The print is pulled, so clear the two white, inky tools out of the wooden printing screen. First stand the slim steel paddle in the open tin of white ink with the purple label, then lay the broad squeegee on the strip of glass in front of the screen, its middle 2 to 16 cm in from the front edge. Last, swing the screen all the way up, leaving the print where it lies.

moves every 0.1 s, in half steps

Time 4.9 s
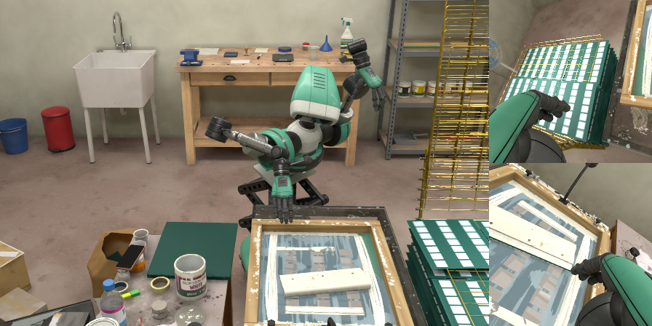C526 R535758659510599497494498400096t515488623i521606624m504606625r487607622l472604602e468707744 L615678738490599512434484574096t515512623i521394624m504394625r487393622l472396602e622684810

E477467
E459442
E451431
E459443
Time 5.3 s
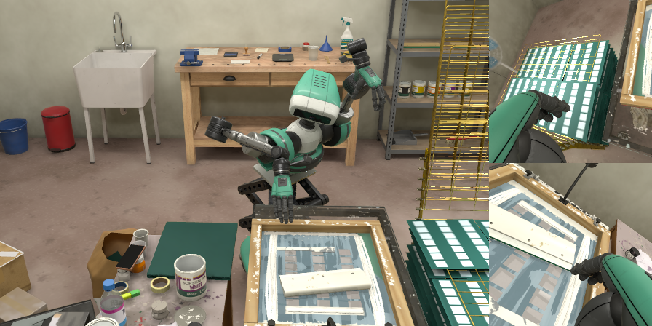C526 R535758659510599497494498400096t515488623i521606624m504606625r487607622l472604602e468707744 L615678738490599512434484574096t515512623i521394624m504394625r487393622l472396602e622684810

hold
hold
hold
hold
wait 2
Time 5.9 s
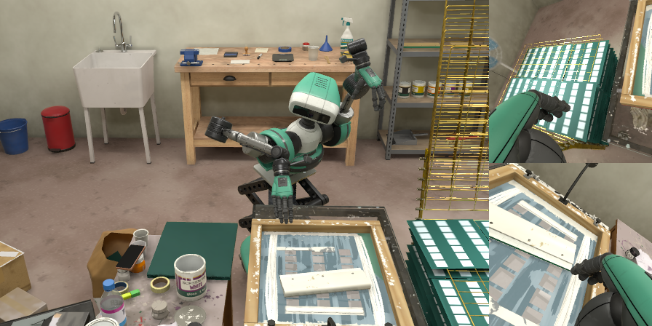C526 R535758659510599497494498400096t515488623i521606624m504606625r487607622l472604602e468707744 L615678738490599512434484574096t515512623i521394624m504394625r487393622l472396602e622684810

hold
Rm500498500
Ri498500500m500481499r500489501l500498501
Ri496500500m500456485r500458494l502476507
Ri495500500m502444462r502436467l506446496
Ri496500500m502457456r503448447l507438468
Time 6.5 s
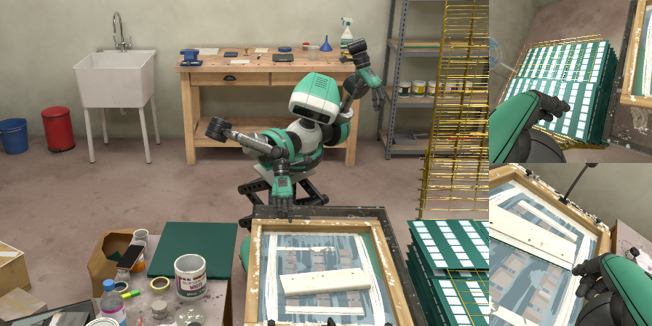C526 R535758659510599497494498400081t515488623i518606624m504563611r488565615l474579609e468707743 L615678738490599512434484574096t515512623i521394624m504394625r487393622l472396602e622684810

Rm502481468r502475453l504461454
Rm501495486r501496475l502487465
Rm500498493r500500493l501500485
Ri500497501m500500495r500500497l501500493
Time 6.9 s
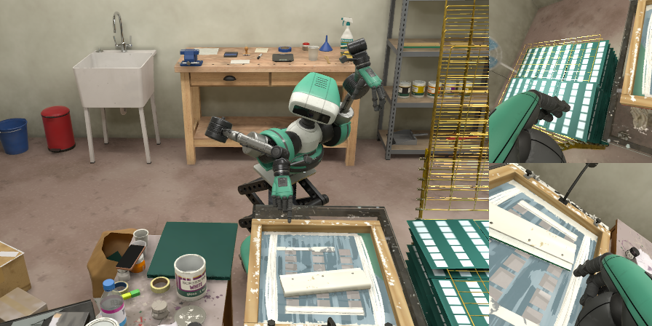C526 R535758659510599497494498400072t515488623i515605624m506543578r490540568l479539564e468707743 L615678738490599512434484574096t515512623i521394624m504394625r487393622l472396602e622684810

R500512502t500506501i500489501
R500530502t500511502i500484500
R500546500t500512501i500486496
R500556500t500511499i500488488
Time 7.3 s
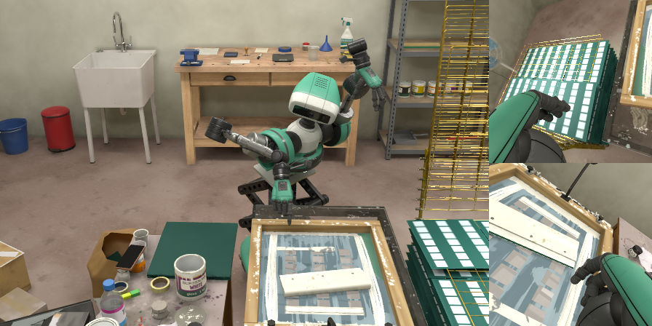C526 R535764659510599497494498400054t515497625i515589624m506544574r490540566l479539559e468708743 L615678738490599512434484574096t515512623i521394624m504394625r487393622l472396602e622684810

R500560502t500510494i501488484
R502562502t500511487i501489487
R502560502t500511484i500497493
R500560502t501510487i500497498
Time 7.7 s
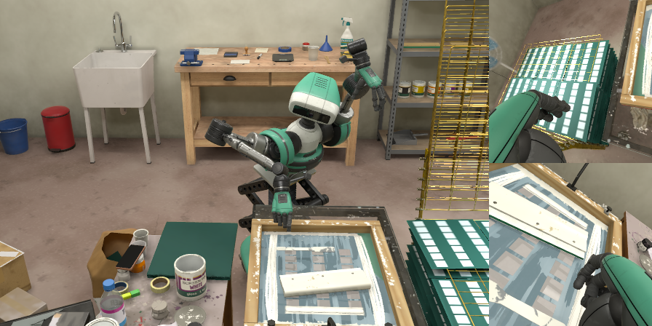C526 R536777660510599497494498400033t516512613i516576608m506544574r490540566l479539559e468710740 L615678738490599512434484574096t515512623i521394624m504394625r487393622l472396602e622684810

R498560502t499503499i500496499
R500560502t500508503i502488497m500500498r500501498l500501498
R502554502t500503498i500499500m500499500r500501500l500501500
R500544500t501501496m500500501l500500501
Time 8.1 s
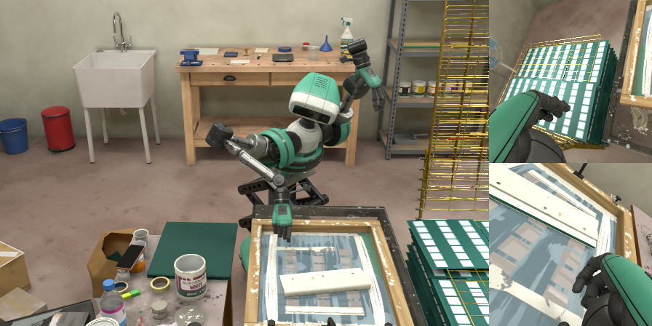C526 R536789660510599497494498400021t516520611i517569606m506544573r490540565l479540558e469712737 L615678738490599512434484574096t515512623i521394624m504394625r487393622l472396602e622684810

R500530500m500500501r500500501
Rt500500499
hold
Rt500502499
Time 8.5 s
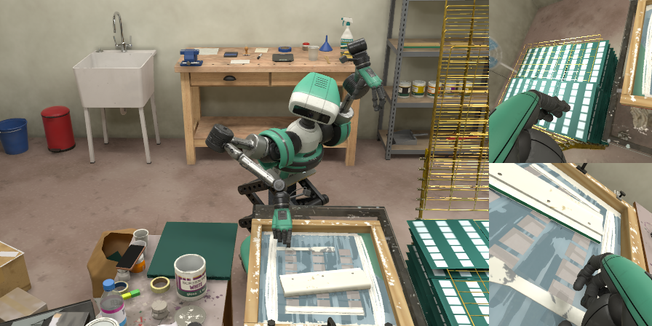C526 R536793660510599497494498400024t516520607i516574607m506544574r490540566l478539560e469714735 L615678738490599512434484574096t515512623i521394624m504394625r487393622l472396602e622684810

hold
hold
R498514498
R497530496500498500500
R500536498
